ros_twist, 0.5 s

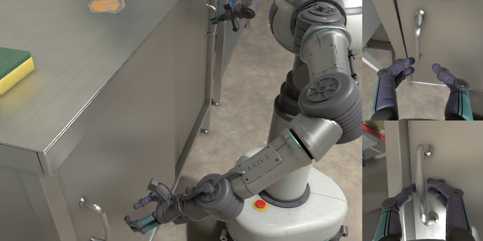R 361 -459 636, 80 -33 -50, 38 93 0, 12, tips 0 -12 96, 8 11 97, -8 11 97. L 282 545 674, 86 5 -50, 6 -100 0, 23, tips 0 18 96, 8 -15 96, -8 -16 96. Camera 80 917 1206, 23 -76 -61, -96 -29 0

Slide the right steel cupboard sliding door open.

right_twist: {linear: {x: 0.004, y: 0.000, z: -0.002}, angular: {x: 0.00, y: 0.00, z: 0.00}}
right_gripper: {position: 0.001}
right_thumb: {thumb_x: 0.000, thumb_y: 0.001, thumb_z: -0.001}
right_index: {index_x: 0.000, index_y: -0.013, index_z: 0.000}
right_middle: {middle_x: 0.000, middle_y: -0.014, middle_z: 0.000}
left_twist: {linear: {x: -0.032, y: -0.041, z: 0.030}, angular: {x: 0.00, y: 0.00, z: 0.00}}
left_gripper: {position: 0.060}
left_thumb: {thumb_x: 0.000, thumb_y: 0.025, thumb_z: 0.000}
left_index: {index_x: 0.000, index_y: -0.026, index_z: 0.001}
left_middle: {middle_x: 0.000, middle_y: -0.025, middle_z: 0.001}
